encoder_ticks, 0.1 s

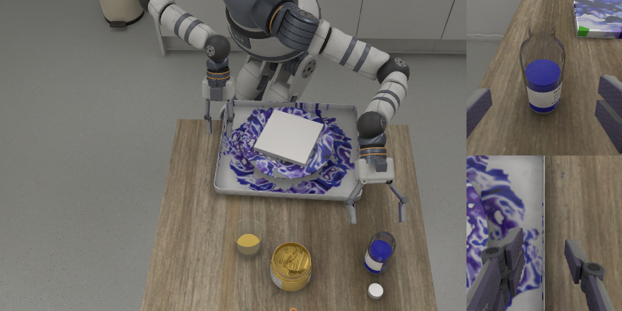R joints 130 -18 85 83 -96 -69 61, 364 233 84, 32 30 -90, 69 -72 0, 44. L joints 144 128 76 109 43 55 37, 279 730 107, 55 66 -50, 77 -64 0, 105. Torso joints 368. Camera 886 1008 1194, -35 -49 -80, -76 65 -6
3532,1848,3019,2991,959,1266,2741,44,3689,3506,2913,3285,2533,2669,2472,105,368

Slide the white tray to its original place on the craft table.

3484,1843,2989,2999,912,1286,2763,44,3689,3507,2906,3284,2528,2665,2474,105,370
